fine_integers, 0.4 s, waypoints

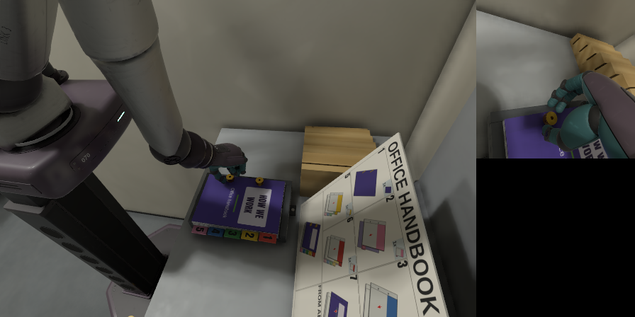R 347 135 67, -1 1 -100, 61 79 0, 26, tips 15 26 124, 24 68 125, 6 67 125, -10 40 64, -21 38 58. Base. Camera 535 -267 586, -25 64 -72, 97 22 -13
34693,13514,6693,-10184,-29646,-73,2629,1491,2590,12415,2370,6751,12505,650,6688,12496,-971,4029,6382,-2119,3847,5777,0,0,0

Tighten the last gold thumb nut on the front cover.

34728,13363,6738,-1007,-31354,33,2599,1433,2576,12401,2368,6821,12511,652,6696,12493,-970,4028,6583,-2117,3845,5875,-6,-4,0
